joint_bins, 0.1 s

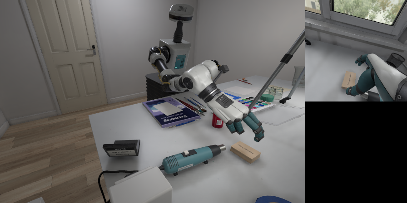R joints 78 13 55 28 -71 9, 806 -278 836, 20 42 -89, 98 -14 16, 83, tips 15 -3 124, 24 96 125, 7 96 125, -10 41 66, -21 39 59. Torso joints 140. Camera 1019 -703 1108, -82 42 -39, 47 88 -4

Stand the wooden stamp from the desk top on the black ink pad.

131 126 124 124 126 129 241 128 126 128 128 129 128 128 129 128 128 128 128 128 128 128 128
